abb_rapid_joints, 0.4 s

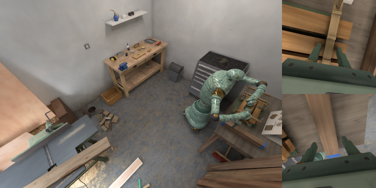R joints 89 74 -72 126 131 -119 -88, 407 -331 930, 0 0 -100, -1 -100 0, 75. L joints 113 -4 -99 95 109 -99 -50, 469 -97 937, 37 0 -93, -1 -100 0, 46. Torso joints 245. Base. Camera 156 -1453 2236, -51 41 -75, 69 72 -8
T_ROB_R: MoveAbsJ [88.7,74.2,-71.8,125.7,130.9,-119.2,-88.0], vmax, fine, tool0;
T_ROB_R: g_MoveTo 74.5;
T_ROB_L: MoveAbsJ [113.3,-4.3,-99.1,94.7,109.2,-99.2,-49.5], vmax, fine, tool0;
T_ROB_L: g_MoveTo 45.9;
Set_torso [244.5];
Set_base [0.0,0.0,0.0];

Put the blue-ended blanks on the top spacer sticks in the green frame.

T_ROB_R: MoveAbsJ [88.7,74.1,-71.8,125.7,130.9,-119.3,-87.9], vmax, fine, tool0;
T_ROB_L: MoveAbsJ [121.6,-1.8,-94.0,94.4,120.0,-103.9,-51.6], vmax, fine, tool0;
Set_base [-0.1,0.0,0.0];
